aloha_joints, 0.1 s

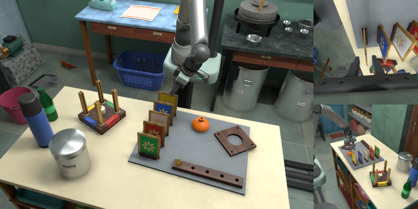R joints -10 15 8 120 -32 57 132, 445 27 168, 2 -43 -90, 100 -5 5, 32. Torso joints 540. Camera 1318 181 884, -71 -19 -67, -26 96 1
[-0.176, 0.266, 0.136, 2.088, -0.561, 0.988, 2.301, 0.29, 0.540]

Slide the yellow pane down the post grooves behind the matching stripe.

[-0.175, 0.275, 0.133, 2.091, -0.566, 0.975, 2.305, 0.29, 0.540]
